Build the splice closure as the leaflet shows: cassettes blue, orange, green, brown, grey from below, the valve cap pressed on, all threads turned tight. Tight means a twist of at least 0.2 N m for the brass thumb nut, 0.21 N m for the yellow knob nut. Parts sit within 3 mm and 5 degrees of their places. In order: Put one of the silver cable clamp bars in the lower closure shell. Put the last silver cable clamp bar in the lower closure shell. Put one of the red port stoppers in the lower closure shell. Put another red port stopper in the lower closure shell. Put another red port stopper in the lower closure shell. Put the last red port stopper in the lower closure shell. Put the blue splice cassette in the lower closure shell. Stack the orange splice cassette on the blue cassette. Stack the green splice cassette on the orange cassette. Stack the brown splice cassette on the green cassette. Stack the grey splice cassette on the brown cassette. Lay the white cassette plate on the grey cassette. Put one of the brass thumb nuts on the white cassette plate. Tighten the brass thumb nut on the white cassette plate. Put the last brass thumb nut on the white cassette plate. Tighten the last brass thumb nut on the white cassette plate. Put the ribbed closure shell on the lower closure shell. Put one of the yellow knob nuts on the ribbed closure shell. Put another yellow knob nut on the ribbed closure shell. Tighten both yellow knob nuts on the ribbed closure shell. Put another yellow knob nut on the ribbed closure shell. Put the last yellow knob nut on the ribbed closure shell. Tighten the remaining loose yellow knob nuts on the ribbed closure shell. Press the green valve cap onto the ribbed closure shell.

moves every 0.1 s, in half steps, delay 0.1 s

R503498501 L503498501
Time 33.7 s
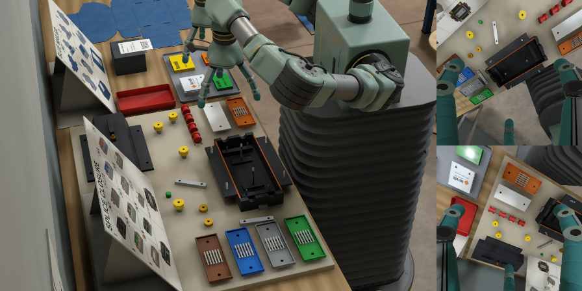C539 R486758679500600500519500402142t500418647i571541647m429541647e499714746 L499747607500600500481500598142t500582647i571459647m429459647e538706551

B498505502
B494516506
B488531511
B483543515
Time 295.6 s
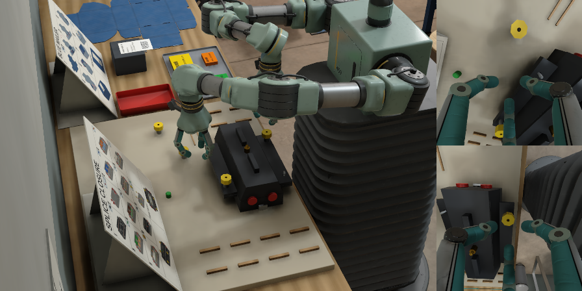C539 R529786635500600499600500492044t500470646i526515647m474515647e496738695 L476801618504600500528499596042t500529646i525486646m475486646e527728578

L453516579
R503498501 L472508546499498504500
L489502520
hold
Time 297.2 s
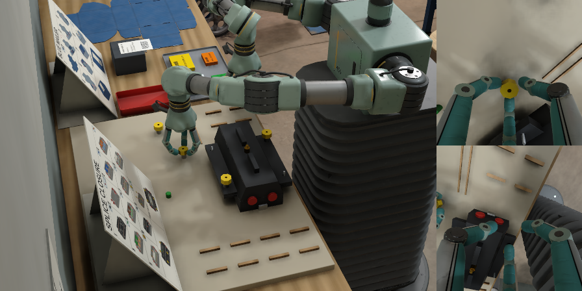C539 R511785659500600499600500508044t500470646i526515647m474515647e497735724 L467813632500600500509500600029t500525647i519489647m481489647e523738591

R419498611 Lt500497499i497502499m503501499
R422498608 L503496497t500495498i492505497m508505497
R436496591 L503486497t500492496i488507494m512507494
R452496569 L505470496500498500500t500491496i488507494m512507494
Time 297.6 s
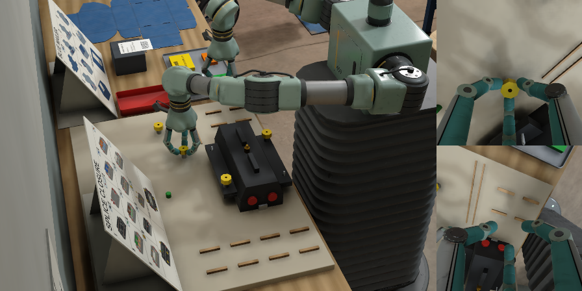C539 R495785682501600499600499508044t500470646i526515647m474515647e507734750 L467813632500600500509500600024t500521646i517490646m483490646e523738591

R474496537 L520446490500486500500
L538426482500472500500
R500496500 L561408469500452500500
L578398461500440500500
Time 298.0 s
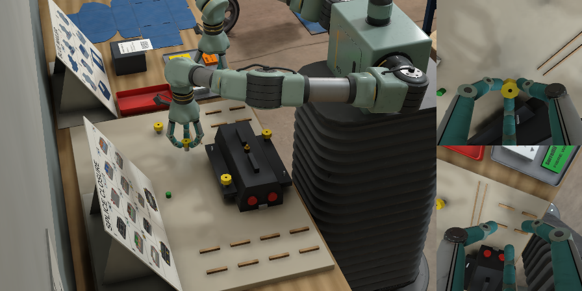C539 R491785687500600499600500508044t500470646i526515647m474515647e509734754 L472802629499600500494500600023t500521646i516490646m484490646e526729584

L593398455500430500500
L602406452500426500500
L613426444501424497500
L620448440501424497500
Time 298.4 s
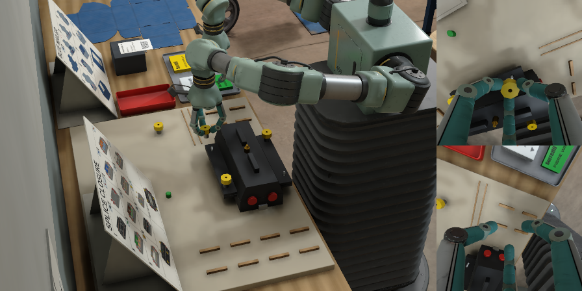C539 R491785687500600500600500508044t500470646i526515647m474515647e509734754 L490785621499600500452500588023t500521646i516490646m484490646e535715567

L627472436501424497500
L631492437499426498500
L631510435499426498500
L629522437499428498500
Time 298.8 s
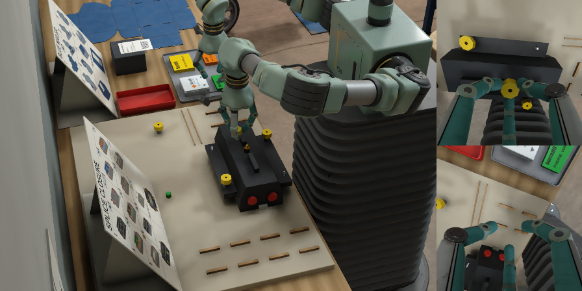C539 R491785686500600500600500508044t500470646i526515647m474515647e509734754 L512783609499600500418499557023t500521646i516490646m484490646e546713549

L625534438501428497500
L620542442501432497500
L600540450500442500500e553532440
L575532464499456498500e540522459
